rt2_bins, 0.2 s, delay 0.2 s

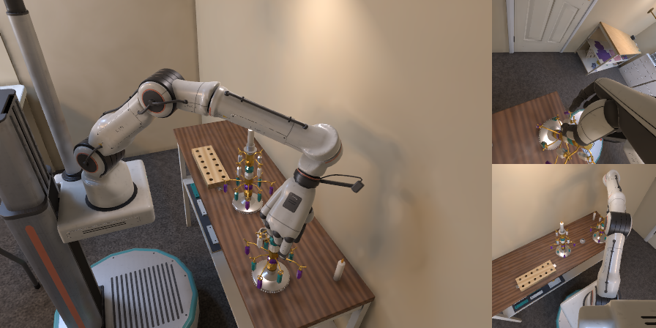R 508 -454 238, 12 20 -97, -83 -52 -20, 15, tips 30 42 177, 30 99 178, 7 57 91, -14 54 84, -30 53 77. Base. Camera 170 -952 945, 30 74 -60, 93 -36 3

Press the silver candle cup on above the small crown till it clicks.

0 112 137 142 124 131 131 227 128 128 128 128 128 128 128 128 128 128 128 128 128 128 128 128 128 128
